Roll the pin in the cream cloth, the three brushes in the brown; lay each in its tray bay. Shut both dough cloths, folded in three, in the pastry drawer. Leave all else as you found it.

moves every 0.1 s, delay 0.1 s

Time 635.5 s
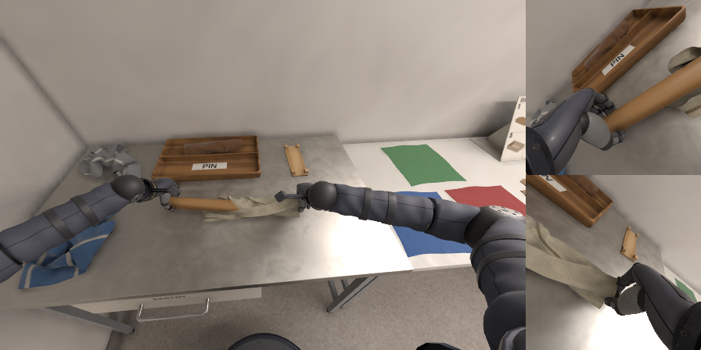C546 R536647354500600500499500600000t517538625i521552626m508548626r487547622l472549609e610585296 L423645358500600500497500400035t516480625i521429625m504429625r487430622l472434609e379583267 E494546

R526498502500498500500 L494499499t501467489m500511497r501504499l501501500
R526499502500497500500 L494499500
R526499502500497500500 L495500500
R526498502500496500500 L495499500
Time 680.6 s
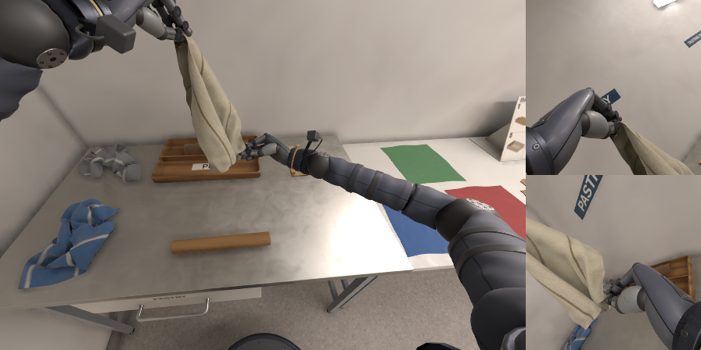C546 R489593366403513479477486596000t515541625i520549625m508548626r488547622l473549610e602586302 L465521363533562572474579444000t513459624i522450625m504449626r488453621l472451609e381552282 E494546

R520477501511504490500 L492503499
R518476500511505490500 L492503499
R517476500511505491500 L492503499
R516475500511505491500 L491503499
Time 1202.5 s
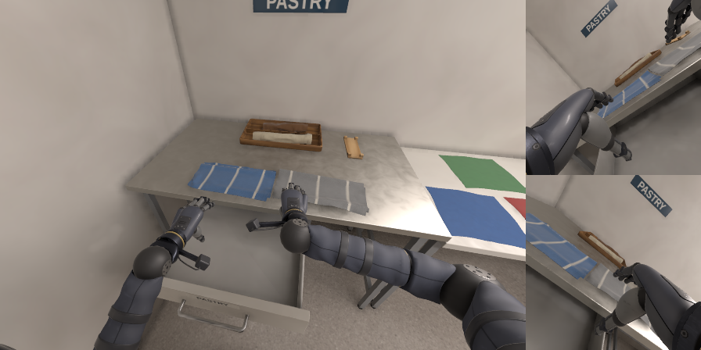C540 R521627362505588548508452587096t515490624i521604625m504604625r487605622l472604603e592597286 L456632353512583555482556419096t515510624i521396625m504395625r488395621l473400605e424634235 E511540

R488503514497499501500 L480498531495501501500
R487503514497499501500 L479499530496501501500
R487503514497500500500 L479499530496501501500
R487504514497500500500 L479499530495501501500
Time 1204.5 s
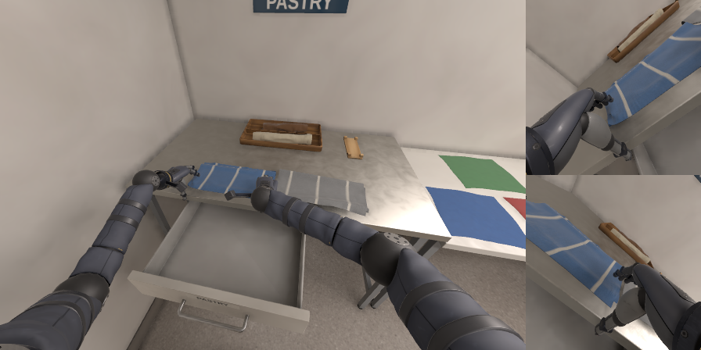C540 R502642388502595531506469595096t515490624i521604625m504604625r487605622l472604603e561591298 L429642403509595529473530409096t515510624i521396625m504395625r488395621l473400605e410614289 E511540

R500501499 L500501500
R500504499 L500503500
R500506500 L501506500
R500507500 L501508500
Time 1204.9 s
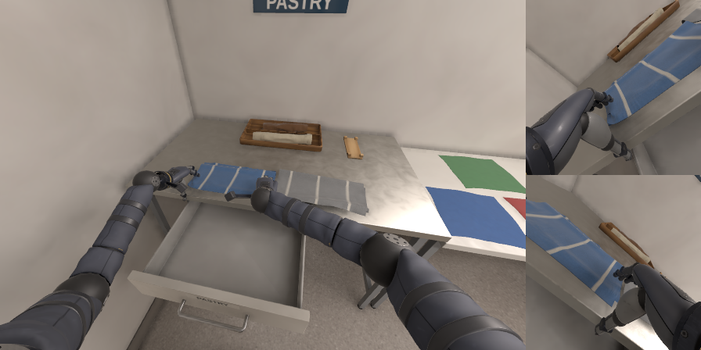C540 R501643388502595531506469595096t515490624i521604625m504604625r487605622l472604603e560591297 L429643403509595529473531409096t515510624i521396625m504395625r488395621l473400605e410614289 E511540

R500508500 L500508499
R500508499 L500507499
R500507499 L500506500
R501505500 L500505500
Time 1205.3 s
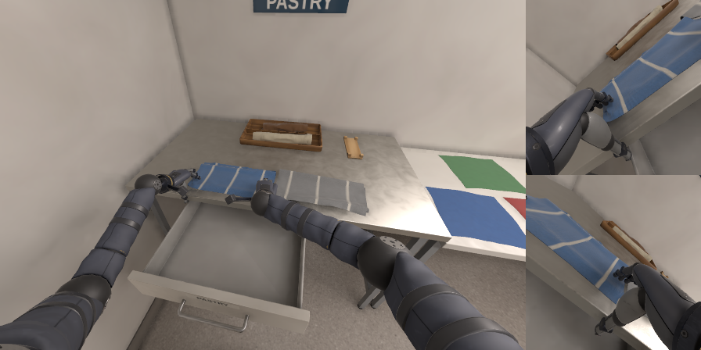C540 R501646388502595531506469595096t515490624i521604625m504604625r487605622l472604603e559592297 L429646403509595529473531409096t515510624i521396625m504395625r488395621l473400605e411615288 E511540

hold
hold
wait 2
L500500500
R500501500 L500501500
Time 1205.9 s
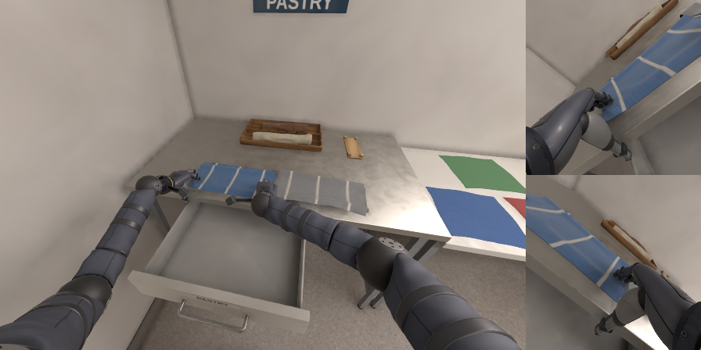C540 R502647388502595531506469595096t515490624i521604625m504604625r487605622l472604603e559593296 L429647403509595529473531409096t515510624i521396625m504395625r488395621l473400605e411615288 E511540

R500502500 L500502500
R500503500 L500503500
R500503500
R500503500 L500502499
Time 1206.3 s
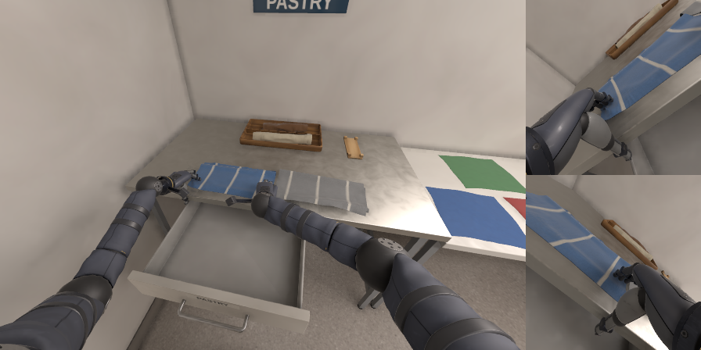C540 R502648388502595531506469595096t515490624i521604625m504605625r487605622l472604603e559593296 L429648403509595529473531409096t515510624i521396625m504395625r488395621l473400605e411615288 E511540

L500503500
R500502500 L500503500m500501501
R500503500m501499501 Lm500502501
hold
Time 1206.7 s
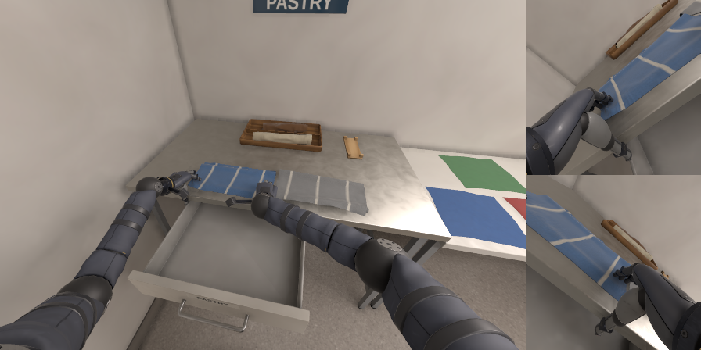C540 R501648388502595531506469595096t515490624i521604625m504605625r487605622l472604603e558594296 L429648403509595530473531409096t515510624i521396625m504394625r488395621l473400605e411615289 E511540

hold
Rm500498501
R500503499m500497501 L500503499m500503501
R500503497 L500504497
R499503495 L499504495
R499504492m500496501 L498504492m501504501
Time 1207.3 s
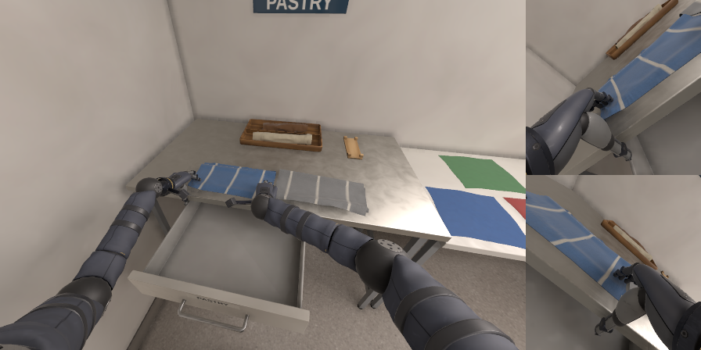C540 R501649387502595532506468595096t515490624i521604625m504607625r487605622l472604603e559594296 L429648403509595530473532409096t515510624i521396625m504394625r488395621l473400605e411616288 E511540

R498504490m500495501 L497505490m501505500
R498504488i499499500m500494501 L497505488
R497504487m500493501 L497504487m500506501
R497504487 L497504486m500506501
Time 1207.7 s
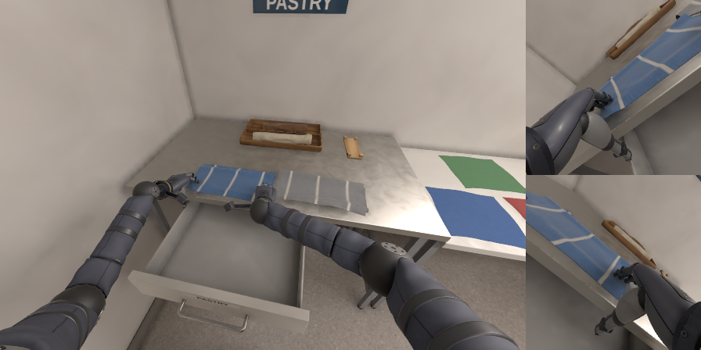C540 R501649383502595532506468594096t515490624i521605624m504607625r487605622l472604603e561596295 L428649399509595531473532409096t515510624i521395625m504394625r488395621l473400605e409617284 E511540

R498504487m500493501 L497505486
R498504487 L497505486m500507501
R497504486i500499500m500493502 L497505486
R497504486m501493502 L497505486m500507502
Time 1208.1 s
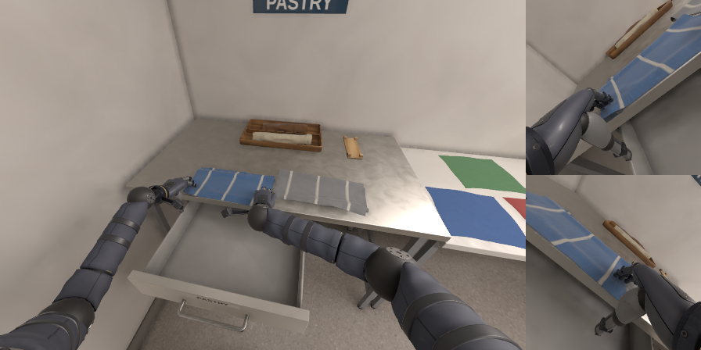C540 R499649378502595532506468594096t515490624i521604624m504606625r487605622l472604603e563598294 L427649393509595531473532409096t515510624i521395625m504394625r488395621l473400605e406618278 E511540

R497505487i500498501m501492502 L496505486i500502500
R497505487 L496505487m500508502
R498505487i500500501 L497506488
R498505489m500491501 L498506489
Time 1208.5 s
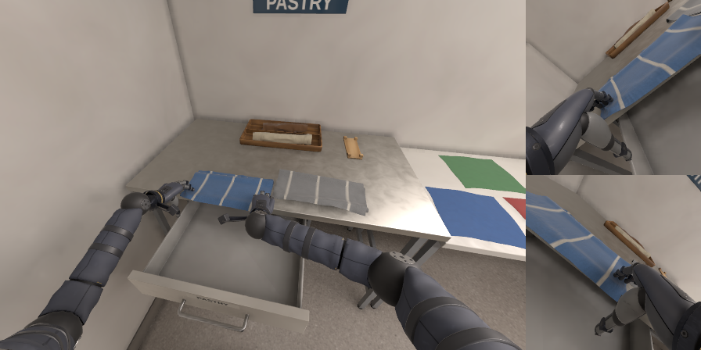C540 R498649372502595533506467594096t515490624i521604625m504606625r487605622l472604603e565600293 L425649387509595531473532409096t515510624i521396624m504394625r488395621l473400605e403619273 E511540

R498505491 L498506490
R499505492m500491501 L498506491i500502501m500508502
R499505494i501501500 L498507494i500503501
L499506497i500505501m500509501
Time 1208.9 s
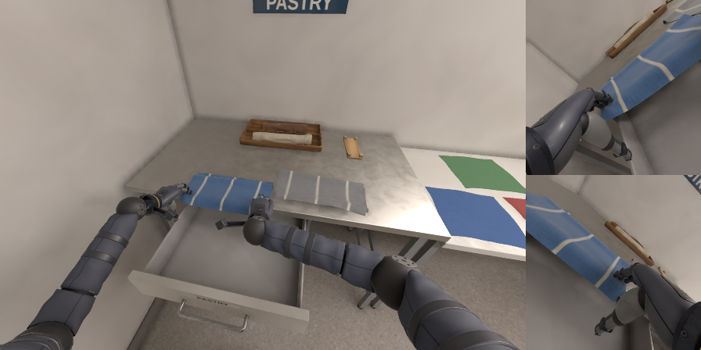C540 R497649368502594533506467594096t515490624i521603625m504605625r487605622l472604603e566601292 L424649383509595531473533410096t515510624i521396624m504394625r488395621l473400605e401620268 E511540

Li500506501
Li500506502m501509501
Rm500492502 Li500506502
Li500508502
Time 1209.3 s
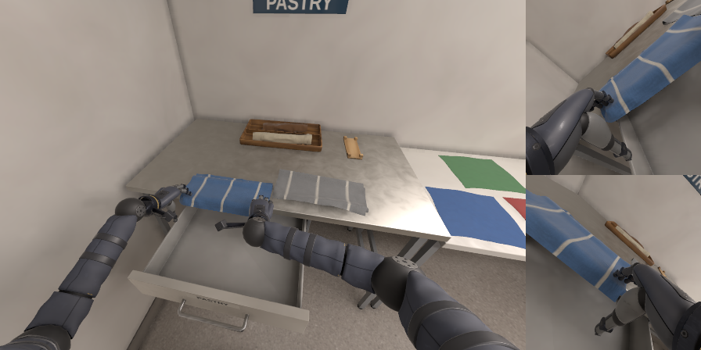C540 R497649368502594533506467594096t515490624i521604625m504604625r487605622l472604603e567601292 L424649382509594532473533410096t515510624i521399625m504396625r488395621l473400604e401620268 E511540

hold
Li499508502m500506501
Ri499500500
Li499508501m500505501
Lm500504501
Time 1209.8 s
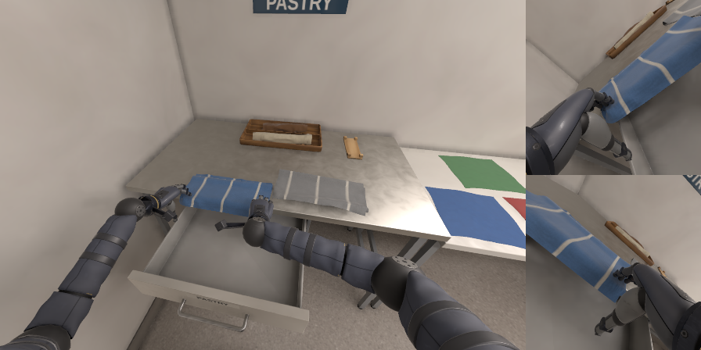C540 R497649368502594533506467594096t515490624i521604625m504605625r487605622l472604603e566601292 L424648382509594532473533410096t515511624i521402626m504398626r488395621l473400604e401620268 E511540

Li500507501m500503501
Lm500502501
Li500508502
Lm500501501
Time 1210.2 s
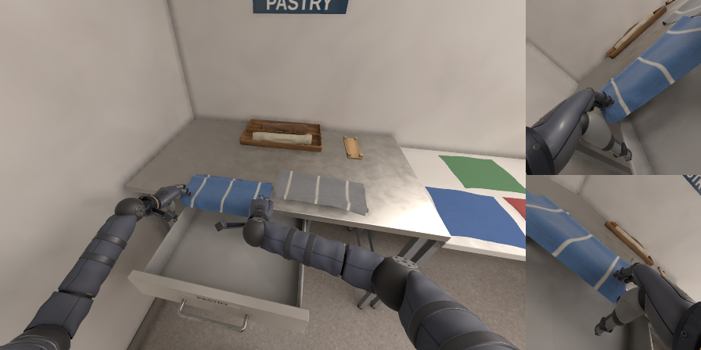C540 R497649368502594533506467594096t515490624i521604625m504604625r487605622l472604603e566601292 L424648382509594532473533410095t515511624i521402626m504398626r488395621l473400604e401620268 E511540

Rm499492501 Lm500501500
hold
Lm501500500
hold
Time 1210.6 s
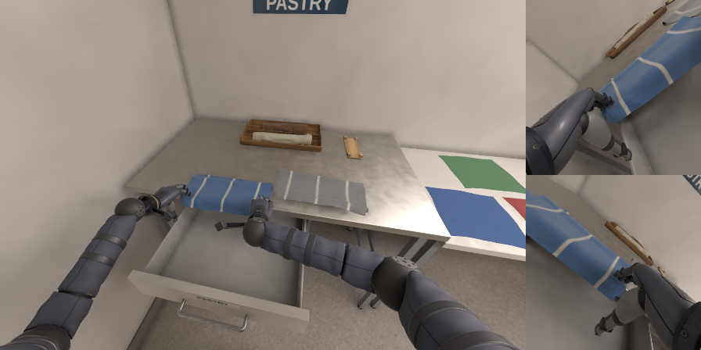C540 R497649368502594533506467594096t515490624i521604625m504604625r487605622l472604603e566601292 L424648382509594532473533410095t515511624i521402626m504398626r488395621l473400604e401620268 E511540

Rm500493501 Li500507501m500499500
hold
Lm500499500
Lm500499500
Rm501493501 Lm500499500
Lm500499500
Li500508502m500499500
Li500509502
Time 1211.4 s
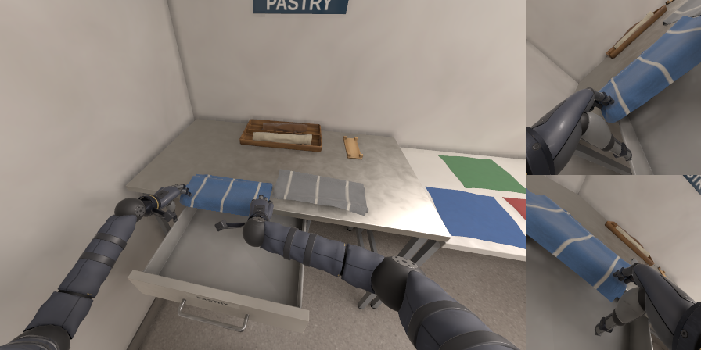C540 R497649368502595533506467594096t515490624i521604625m504604625r487605622l472604603e566601292 L424648382509594532473533410096t515511624i521402626m504396625r488395621l473399604e401620268 E511540

Rm500494502
Li500508501m499499500
hold
R500506501
Lm500499500
Rm500494501
Rt500502501i500499500r500499500 Lt500498501i500508502m501500500r500501500l499500500
R500504501t500511501i500491501m500490500r500491500l500493504 L500505500t500488501i500501501m500509500r500510500l500508504
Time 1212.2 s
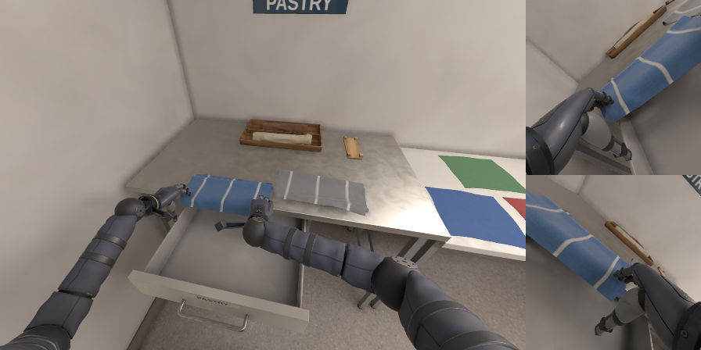C540 R497649368502594533506467594096t515490624i521604625m504604626r487605622l472604603e566601292 L424648382509594532473533410096t515511624i521402626m504395625r488395621l473399604e401619268 E511540

R500500500t500512501i500487501m501500500r500488500l500491504 L500502500t500489501i500499500m500512500r500512500l500511505
R500498500499500500500t500511500i500488500m500501500r500488500l500491504 L500500501499500500500t500489500i500497499m500512500r500512500l500505502
R500497500501500500500i500490500r500495500l500493503 L500498501501500500500i500496499m500513501r500505500l500504502
R500498501504500500500i500496500r500495500l500495502 L500499500503500499500i500494498m500506500r500505500
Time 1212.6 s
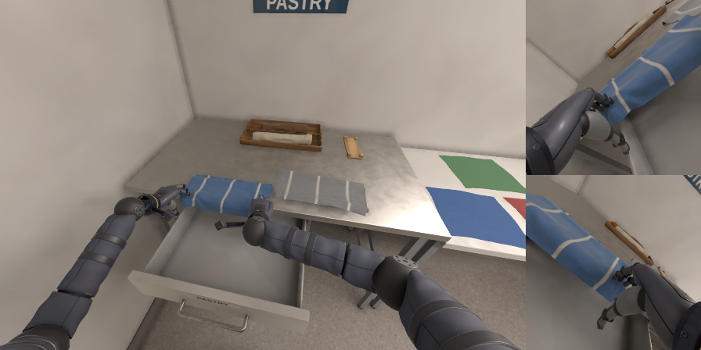C540 R497648367502595532506468594082t515501626i521593626m504602625r487593622l472595607e567601291 L424648382509595531473533409082t515499626i521402627m504403625r488407621l473409609e401619267 E511540

R500499501507500499500t499503498i500497500r500496500 L501501501506500498500t500497498m500505500r500504500
R499501502508500499500t499500500i500496500m500495500r500497500 L501502502508500498500m500503500
R499502503509500500500t500511500i500489499m500491500r500498500l500499500 L501502503508500498500t500496500i501500500m500502500r500498500l500497499
R500502503509500500500t500501500i501500500m500493500 L502502503509500497500t500487500i500506501m500505500r500498500l500498500
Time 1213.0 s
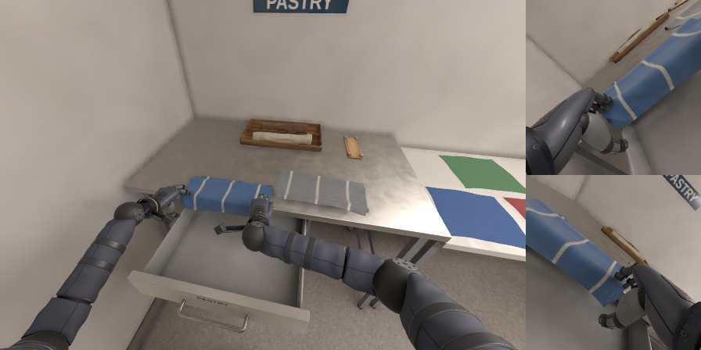C540 R497647368503591541506459591074t515505624i521587625m504603625r487588622l472590609e567602290 L425648382511591539474541413073t515494624i521400626m504411625r488412621l473411609e401621265 E511540

R501502502509501499500m500488500 L502502502509500497500t499500500i500504499m500501500r500501500l500501500
R501503501509501499500 L501503501509500497500t500503500i500505498
R500503501509500499500i500502500e498503498 L501503501509500497500i500503498
R500503501510500499500 L501501502509500497500t500499500i500504499m500501500l499498499
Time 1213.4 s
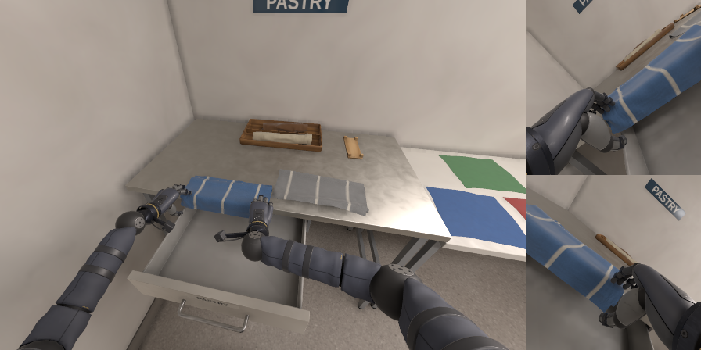C540 R497648369504585553506447584066t515507624i521586625m504589625r487587622l472589609e566605288 L425648384515585551476553419065t515490624i521407626m504414625r488412621l474413610e402621261 E511540

R500503501510500500500 L501501502508500498500t501487500i500500501m500504500r500502500l499498499
R500503501508500500500 L500502500508500498500t500501500i500504500m500499500r499500500l499497499e490493498
R501503501508500499500 L500502500508499498500l499497499
R501502500508501499500 L499502501507499498500r500499500l499497499
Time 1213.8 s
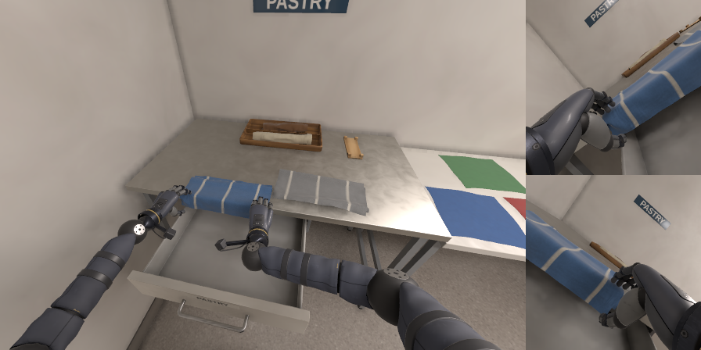C540 R497649370505576564506436576065t515507624i521587625m504587625r487587622l472589609e565607287 L426649385518577562478564427057t515485625i521410626m504416625r488414622l474415610e398619260 E511540

R500503500508501500500e494509493 L500501502507500497500
R500504500509500500500e493513489 L501501501509500497500
R501504500509500499500e493514488 L501502500510500498500l499497499
R501504500509500499500e493512489 L500503499509500498500
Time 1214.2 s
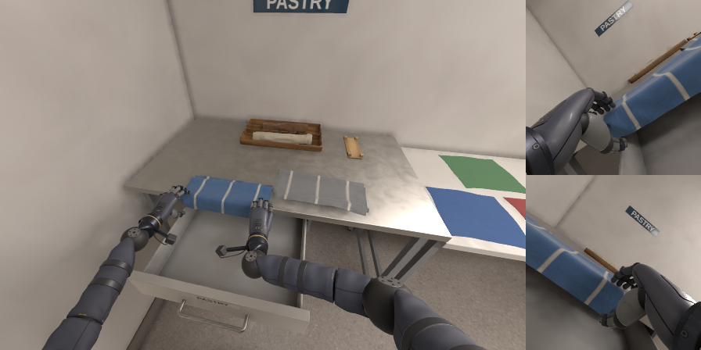C540 R497650371506567574506426567065t515507624i521587625m504587625r487587622l472589609e562610284 L426649386521568570482573434065t515493624i521413625m504413625r488413622l474416610e411628258 E511540

R500503500507500499500e494508493 L500502499507500499500
R499502500505500500500 L500501500504499499500
Ll499497499
L500500500501500500500
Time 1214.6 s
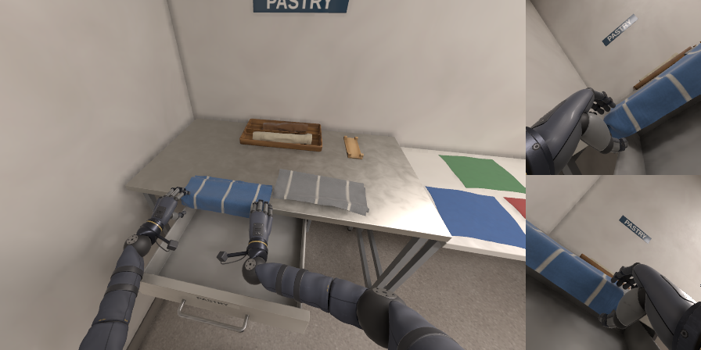C540 R497651371507559580505419559065t515507624i521587625m504587625r487587622l472589609e560614281 L426649386522560577484580442065t515493624i521413625m504413625r488413622l474416611e423633259 E511540

hold
hold
R501500503 L501499503
R502500506 L502499506
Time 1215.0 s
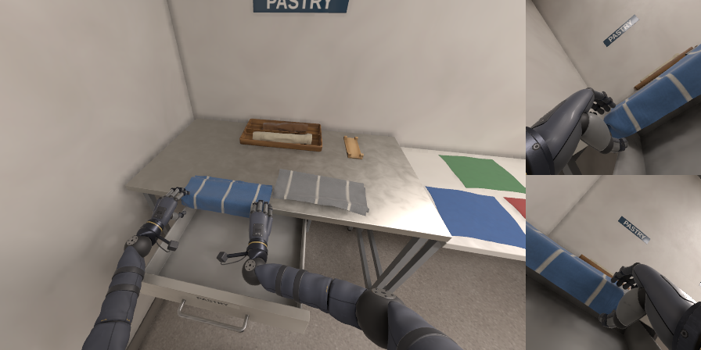C540 R497651371506559581505419559065t515507624i521587625m504587625r487587622l472589609e559614281 L426650386522559578484581443065t515493624i521413625m504413625r488413622l474417611e424633259 E511540

R503500509 L502499509
R503500510 L503500511
R503500510501500499500 L503499511
R503499510 L503498510501500500500
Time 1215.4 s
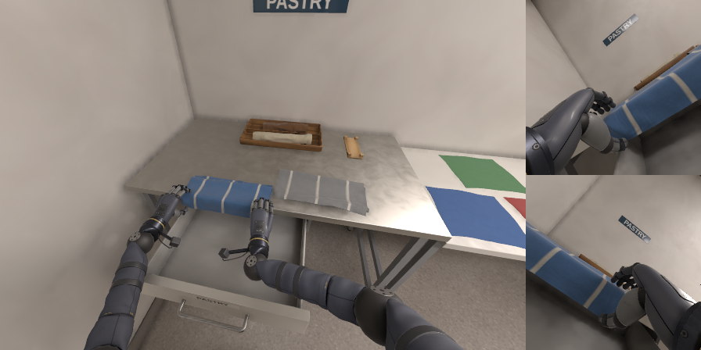C540 R498651375506559581505419559065t515507624i521587625m504587625r487587622l472589609e558613282 L427649390522559578484581443065t515493624i521413625m504413625r488413622l474417611e425633263 E511540

R502499508 L502498508
R501498507 L502498507
R501498505 L501498505
R501498503501500500500 L500497504501500500500
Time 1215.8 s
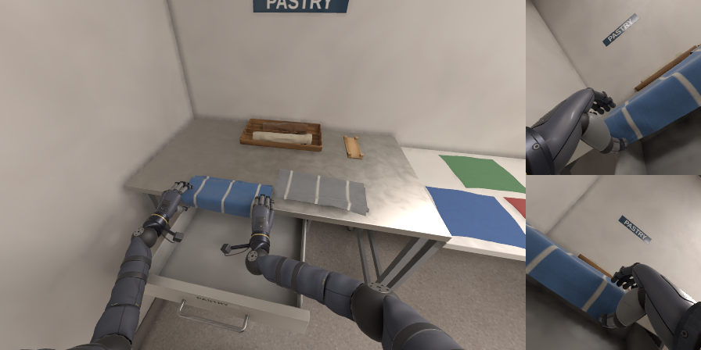C540 R499650379507558581504419558065t515507624i521587625m504587625r487587622l472589609e557612283 L428649393522558578484581444065t515493624i521413625m504413625r488413622l474417611e426632266 E511540

R501496502 L500496502
R500493501 L501495501
R501491501 L501494500
R501490500 L500493500
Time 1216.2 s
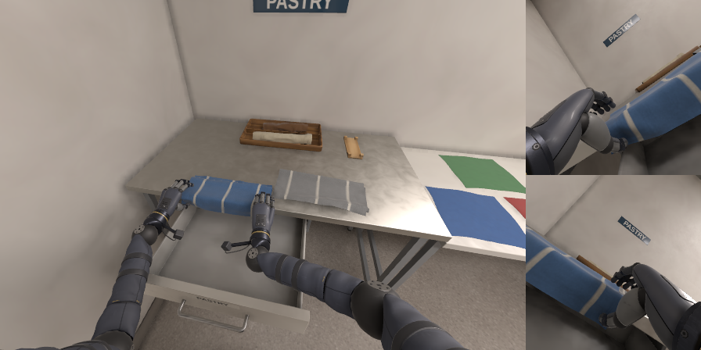C540 R499648380507557582504418557065t515507624i521587625m504587625r487587622l472589609e557611284 L428647395522558579484582445065t515493624i521413625m504413625r488413622l474417611e426632268 E511540

R500491500 L500494500
R500494500 L500496500
R500496500 L500498500
hold
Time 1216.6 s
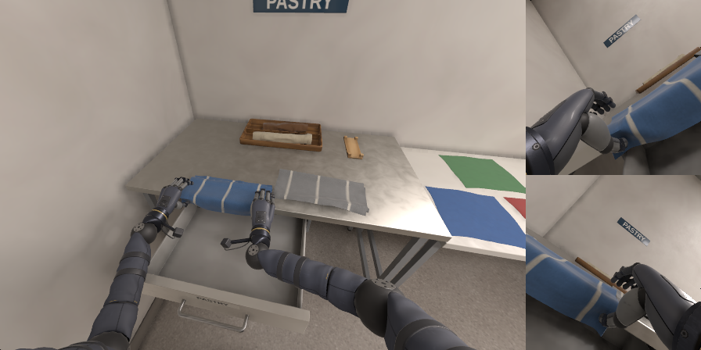C540 R500645380507557582504418557066t515507624i521587625m504587625r487587622l472589609e559610284 L428644395522558578484582444065t515493624i521413625m504413625r488413622l474417611e425631267 E511540

hold
hold
R500500497 L500499497
R499500495 L499499495
R498500492 L498500492
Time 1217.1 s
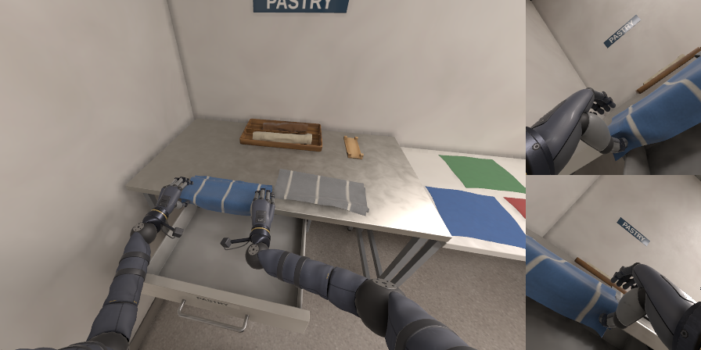C540 R500644379507557582504418557066t515507624i521587625m504587625r487587622l472589609e559611284 L428644394522558579484582445065t515493624i521413625m504413625r488413622l474417611e424631267 E511540

R498500491e503500499 L498500491
R499501492499500500500e503500500 L499500492499500500500e493500491
R499500494498500501500 L500500494498500500500e490499492
R498503495496500501500 L502503494497500501500e488498493
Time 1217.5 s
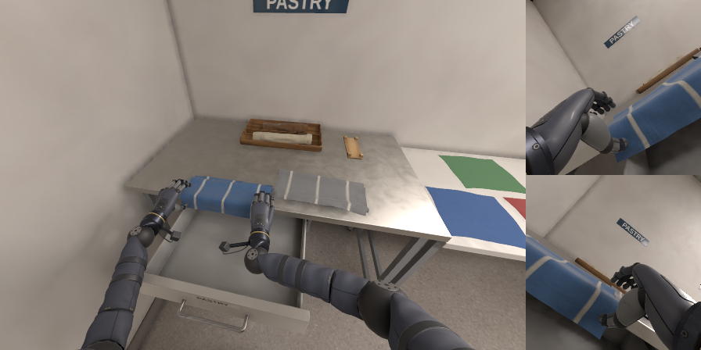C540 R499644376507558581504418558066t515507624i521587625m504587625r487587622l472589609e561611284 L427644391522558578484581444065t515493624i521413625m504413625r488413622l474417611e423632263 E511540

R498505496495500501500 L505505495496500501500
R499507498495500500500 L505506497496500501500
R500508499496500500500 L503507498496500501500
R500508500 L501508499
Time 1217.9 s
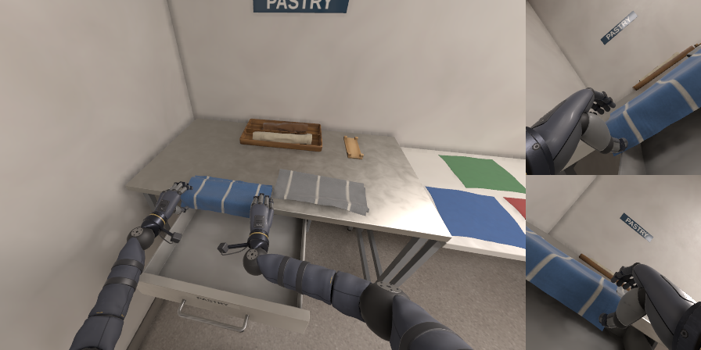C540 R498647374506563577505422563066t515507624i521587625m504587625r487587622l472589609e561612283 L429646389521563575483578440065t515493624i521413625m504413625r488413622l474417611e418631261 E511540

R500508500 L500509500
R500507500 L501508500
R500505500 L501505500
R500503500 L500503500
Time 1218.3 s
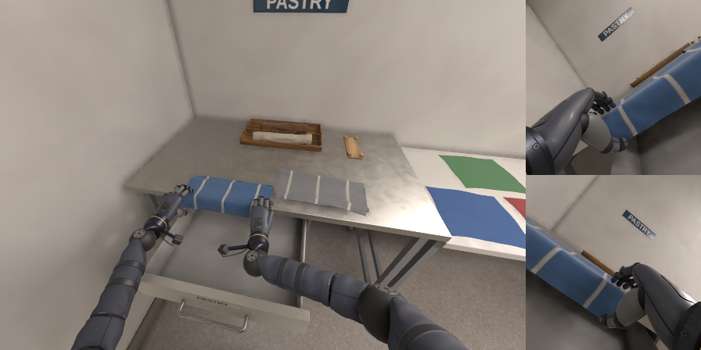C540 R498650374506564576505423564066t515507624i521587625m504587625r487587622l472589609e560612282 L429650389521564574483577438065t515493624i521413625m504413625r488413622l474417611e419631261 E511540

hold
hold
hold
R500500500
R500502500 L500501500
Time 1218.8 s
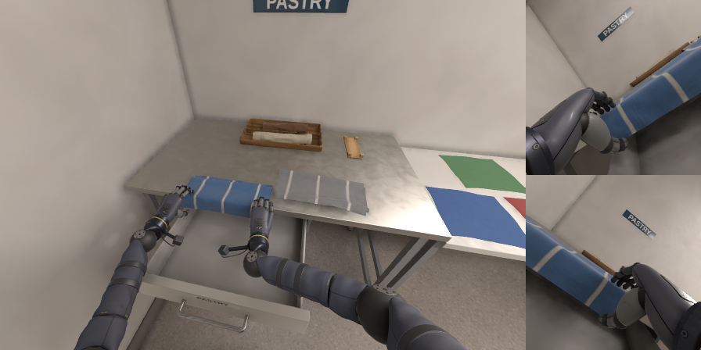C540 R498651374506564576505423564066t515507624i521587625m504587625r487587622l472589609e560613282 L429651389521564574483577438065t515493624i521413625m504413625r488413622l474417611e420631261 E511540

R500503500 L500503500
R500503499 L500503500
R500504499m500499500 L500503500
R500504500 L500503500
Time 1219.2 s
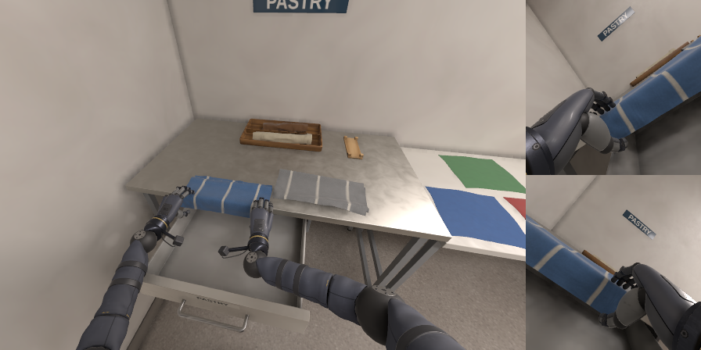C540 R498652374506564577505423564067t515507624i521588625m504588625r487587622l472589609e559613282 L429652389521564574482577438065t515493624i521413625m504413625r488413622l474417611e421631261 E511540

R500504500 L500503500
R500504501i500498500m500497500 L500504500
R500504501m500496500 Lm500502500
Ri500497500 Li501502500
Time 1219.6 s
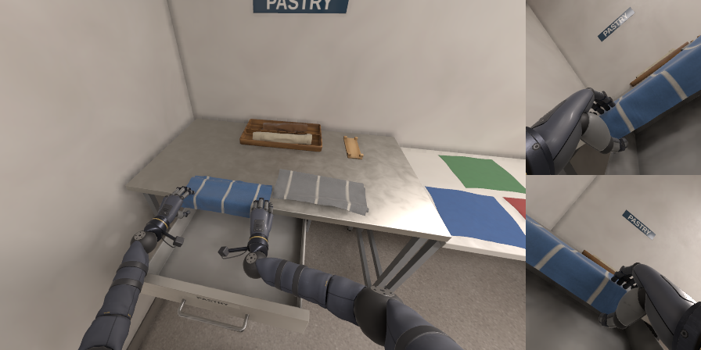C540 R498652375506564577505423563068t515507624i521589625m504589625r487588621l472589609e558613282 L429652389521564574483577439067t515493624i521412625m504411625r488412622l474417611e422632262 E511540

Ri500496500m500495500 Lm500503500
Li500503500m500504500
Rm500494500 Li500503500
Ri499495500
Rm501493500 Li500503500m500504500
Lm500505500
R501504502 L501504502i500503500
R501504503i500495501m500493500 L501504503i500504500
R501504504m500493500 L501504504
R502505505 L501504506i500503501
